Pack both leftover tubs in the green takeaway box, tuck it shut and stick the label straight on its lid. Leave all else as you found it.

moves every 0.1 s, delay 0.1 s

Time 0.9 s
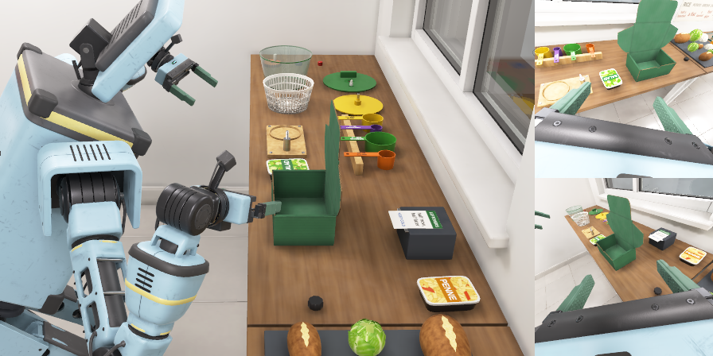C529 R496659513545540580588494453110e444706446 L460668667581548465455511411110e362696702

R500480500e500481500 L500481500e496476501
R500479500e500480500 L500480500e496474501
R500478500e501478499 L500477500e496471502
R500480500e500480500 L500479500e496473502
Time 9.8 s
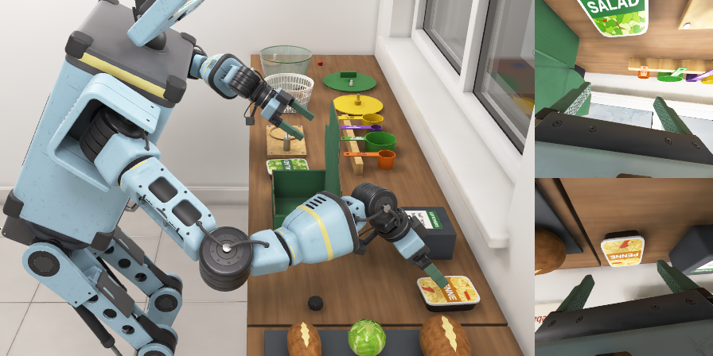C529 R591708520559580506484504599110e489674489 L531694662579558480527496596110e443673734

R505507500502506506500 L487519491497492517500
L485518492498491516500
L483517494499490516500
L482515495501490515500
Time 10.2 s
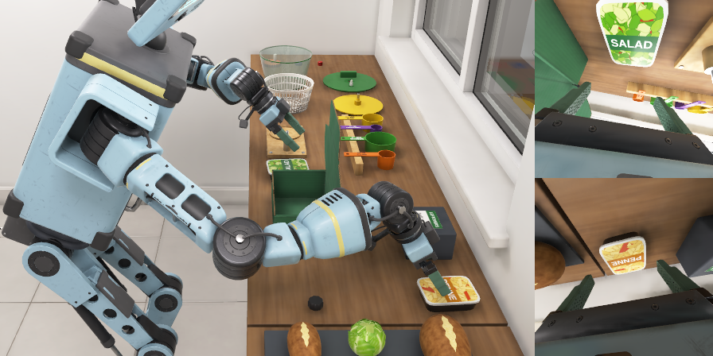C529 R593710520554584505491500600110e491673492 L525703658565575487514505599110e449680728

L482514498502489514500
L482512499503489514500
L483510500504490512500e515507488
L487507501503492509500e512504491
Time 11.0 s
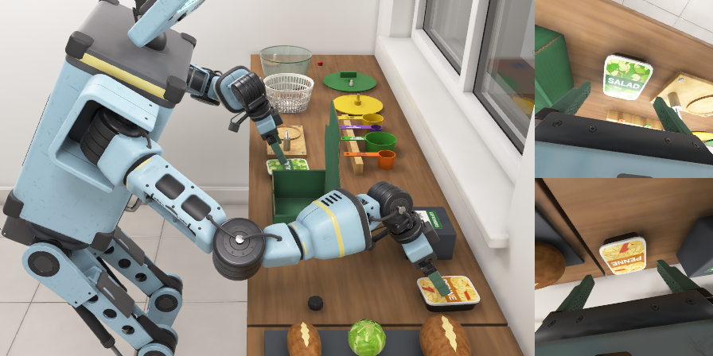C529 R593710520554584504491500600110e491674492 L514710658542590504489500599110e458685720

hold
R502504501 L502505500
R505508502 L504510501
R508513503500499500500 L507517501
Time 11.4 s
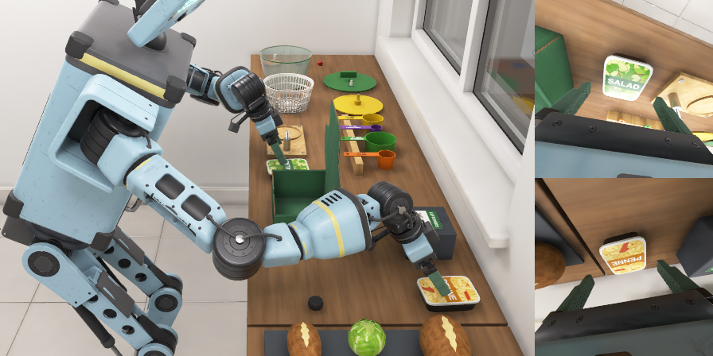C529 R594711520554584504491500600110e492674493 L514711658542591504489500599110e457686720

R511516503 L510522502
R512520503500499500500 L511523501500501500500
R513520502 L510521501
R512518502 L507516500
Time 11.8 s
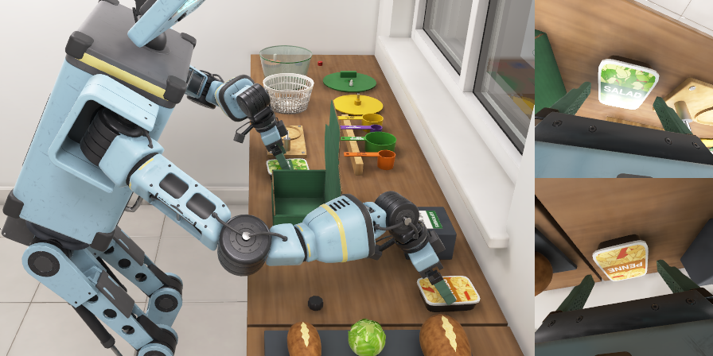C529 R598719522554584505490500599110e495675499 L518721658542591504490500600110e455688720

R510515502 L504510500
R507511501 L502504501
R504507500 L501501500
R502503500
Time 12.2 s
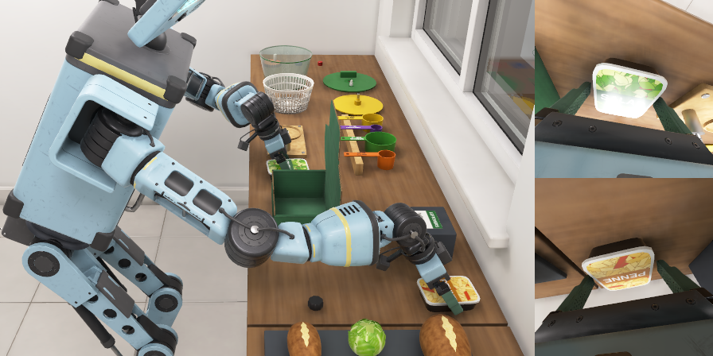C529 R602725522554584505490500599110e497675504 L520724659542591504490500600110e454689719

hold
hold
R500500500500500500475 L500500500500500500475
hold
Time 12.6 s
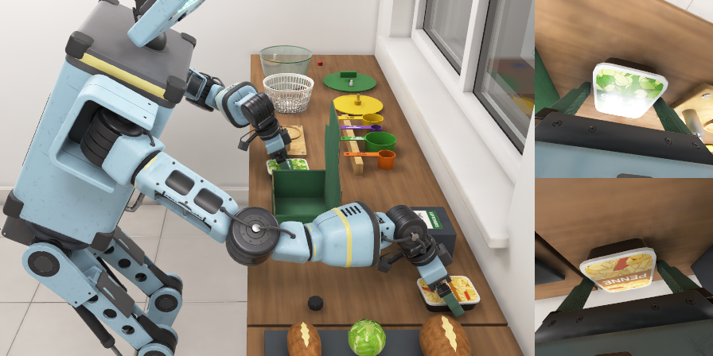C529 R602725522554584505490500599108e497675504 L520724659542591504490500600110e454689719

hold
hold
hold
R500500500501500500494 L500500500500500500495
hold
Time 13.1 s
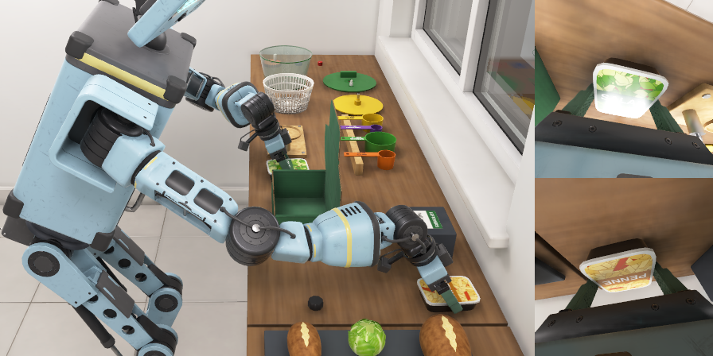C529 R602725522554584506489500599090e497675504 L520724658542591504490500600090e455689719

R500500500500500500500
hold
R500499500 L500499500
R500495500 L500494500
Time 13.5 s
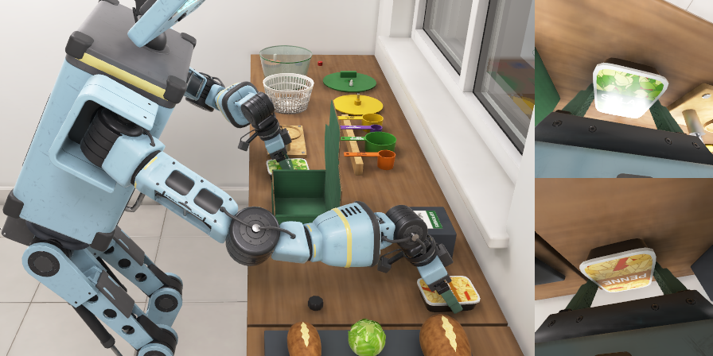C529 R602725522554584506489500599090e497675504 L520724658542591504490500600090e455689719

R499490500 L501488501
R496482500 L504481503
R490477501 L508475505
R480475502 L517470510500501500500
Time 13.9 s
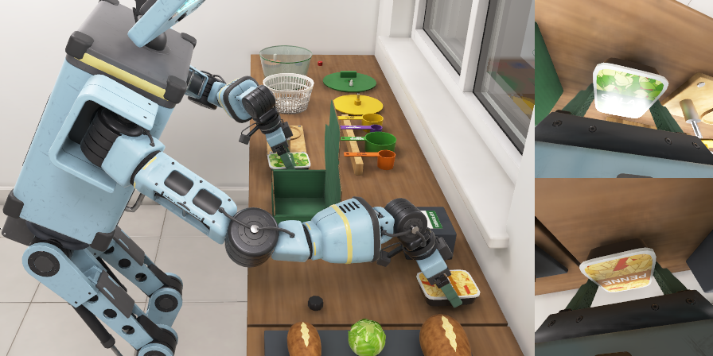C529 R600718522554584505490500599090e496674501 L522716660542590504490500600090e457687719

R470477502e482501470 L525470515
R461479503500501500500 L532470519500501500500
R456481504 L535470520500502500500
R454481505 L533472520
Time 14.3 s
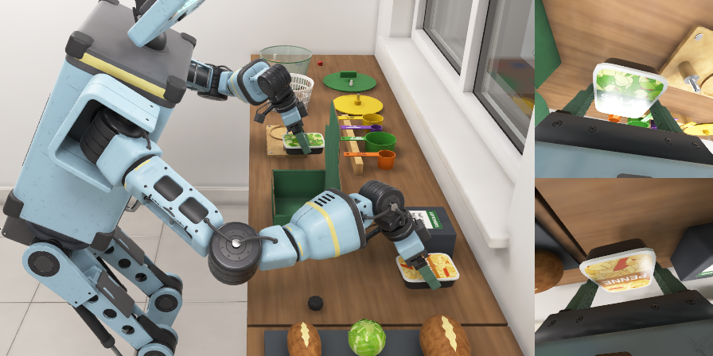C529 R585709524555584505491500600090e487676487 L535703667542591503493500600090e464680720

R454481505500501501500 L530474518500501500500e515483500
R455481504 L523481514
R455481504501501500500 L515487509
R457483504501501500500 L507494504
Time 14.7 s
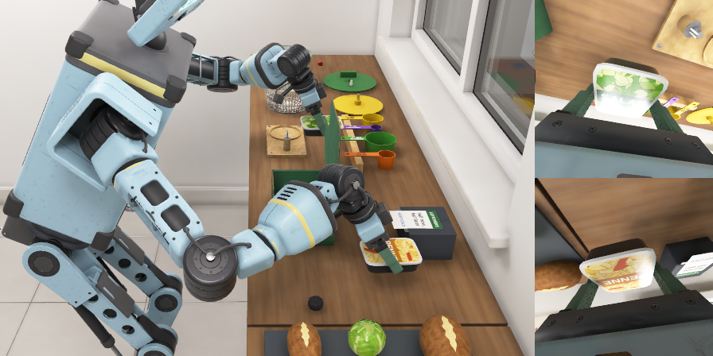C529 R565700525555584504492500600090e477675477 L545695674542591502494500600090e469675720

R462484503500501501500
R472488503500501501500e491492488
R482493502 L500500500500501500500
R491497501
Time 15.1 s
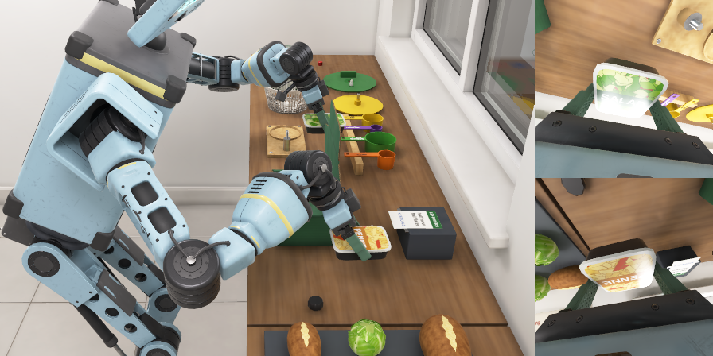C529 R552695526554584503494500600090e472672471 L546694674542591502494500600090e470675720

hold
hold
hold
B495500500
B483499499
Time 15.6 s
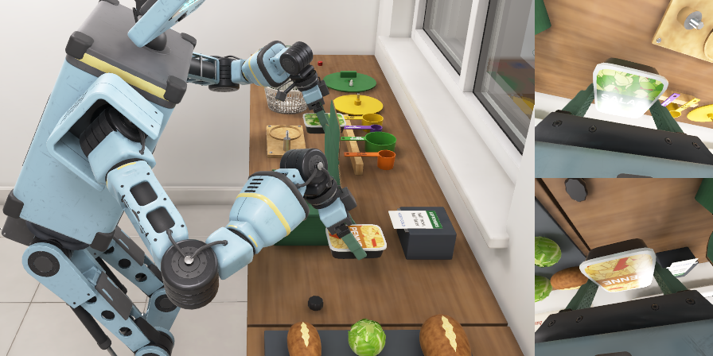C529 R551694527554584504494500600090e471672471 L546694674542591502495500600090e469675720

R498498500 B468499498
B456499497
B451499496
B455499497
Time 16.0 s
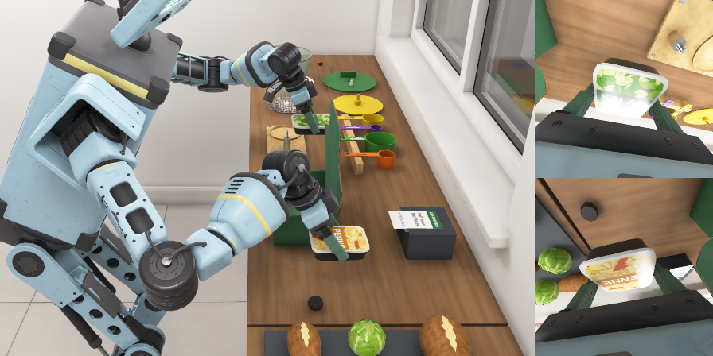C529 R536694525554584503494500600090e453672469 L531694672542591502495500600090e453675718

B467500498
B484500499
hold
hold
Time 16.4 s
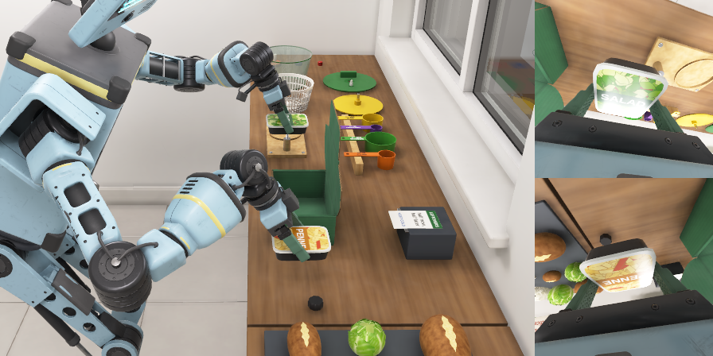C529 R523694523555584503495500600090e443672469 L519694671542591502496500600090e444675718

hold
hold
hold
hold
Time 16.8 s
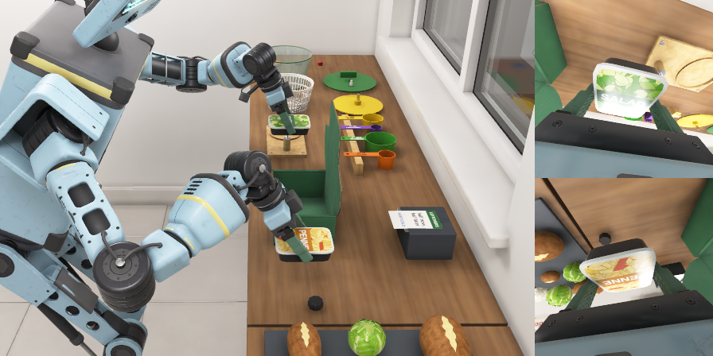C529 R524694523554584503495500600090e444672469 L520694671542591502496500600090e445675718

hold
L500500492
L501500483
L502501470
